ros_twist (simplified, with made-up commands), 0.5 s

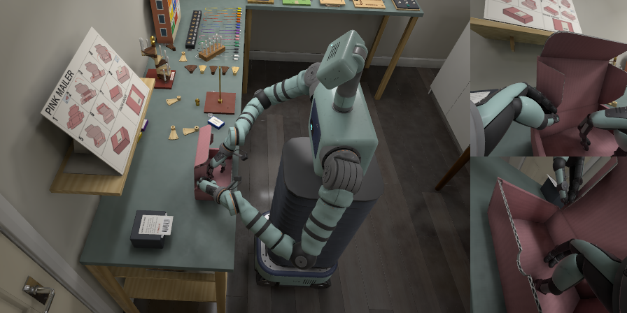R 447 -7 865, 0 0 -100, 87 50 0, 34, tips 12 16 104, 18 63 105, 3 63 105. L 479 93 957, 14 -79 -60, -97 0 -23, 1, tips 13 -32 104, 17 -45 105, 4 -46 105. Base. Camera 367 849 2042, 0 -63 -78, -100 -3 2

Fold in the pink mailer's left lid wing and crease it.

right_twist: {linear: {x: -0.001, y: 0.000, z: 0.000}, angular: {x: 0.00, y: 0.00, z: 0.00}}
right_gripper: {position: 0.034}
right_thumb: {thumb_x: 0.002, thumb_y: 0.000, thumb_z: 0.001}
right_index: {index_x: -0.002, index_y: -0.001, index_z: -0.001}
right_middle: {middle_x: 0.002, middle_y: -0.001, middle_z: 0.001}
left_twist: {linear: {x: -0.018, y: 0.150, z: 0.088}, angular: {x: -0.16, y: -0.04, z: -0.05}}
left_gripper: {position: 0.003}
left_thumb: {thumb_x: 0.000, thumb_y: 0.000, thumb_z: 0.000}
left_index: {index_x: 0.000, index_y: -0.002, index_z: 0.001}
left_middle: {middle_x: 0.000, middle_y: 0.000, middle_z: 0.000}
cmd_vel: {linear: {x: 0.000, y: 0.000}, angular: {z: 0.000}}
